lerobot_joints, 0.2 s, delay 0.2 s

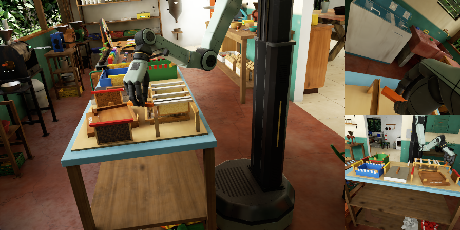R joints -28 26 96 19 -90 -27, 583 357 1007, -1 0 -100, 50 87 -1, 12, tips 20 39 148, 31 70 150, 8 70 149, -13 51 68. Torso joints 722. Base. Camera 537 1425 1403, -6 -91 -40, -99 10 -8
{"j1.pos": -27.6, "j2.pos": 25.9, "j3.pos": 96.2, "j4.pos": 19.2, "j5.pos": -90.3, "j6.pos": -26.9, "grip.pos": 10, "thumb_x.pos": 19.8, "thumb_y.pos": 39.4, "thumb_z.pos": 148.2, "index_x.pos": 30.9, "index_y.pos": 70.2, "index_z.pos": 149.7, "middle_x.pos": 8.4, "middle_y.pos": 70.5, "middle_z.pos": 149.4, "ring_x.pos": -13.4, "ring_y.pos": 51.4, "ring_z.pos": 67.7, "t1.pos": 722.1, "forward.pos": 0.0, "left.pos": 0.0, "turn_left.pos": 0.0}

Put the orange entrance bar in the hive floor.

{"j1.pos": -22.9, "j2.pos": 28.9, "j3.pos": 87.3, "j4.pos": 12.2, "j5.pos": -81.1, "j6.pos": -18.1, "grip.pos": 0, "thumb_x.pos": 20.6, "thumb_y.pos": 47.6, "thumb_z.pos": 146.1, "index_x.pos": 29.4, "index_y.pos": 65.5, "index_z.pos": 147.9, "middle_x.pos": 8.0, "middle_y.pos": 67.1, "middle_z.pos": 148.4, "ring_x.pos": -13.4, "ring_y.pos": 50.6, "ring_z.pos": 68.2, "t1.pos": 722.1, "forward.pos": 0.0, "left.pos": 0.0, "turn_left.pos": 0.0}
